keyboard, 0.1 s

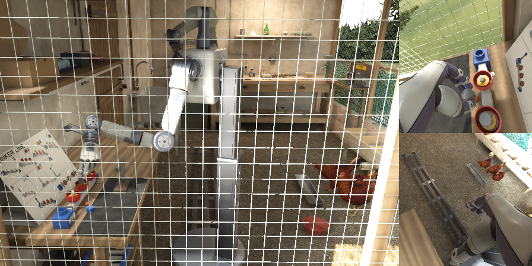R -140 221 2012, -34 92 19, 82 18 55, 96, tips 15 -12 123, 21 106 124, 4 106 125, -13 107 122, -28 104 102. L -495 586 1230, -23 97 -7, -31 -1 95, 20, tips 15 -28 125, 24 -62 126, 6 -64 125, -10 -41 57, -22 -41 51. Base. Camera 1571, 0 31 95, 100 -1 0

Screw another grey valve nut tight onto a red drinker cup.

L> a7 f2 s16 q3 x14 ring 0 -2 -1
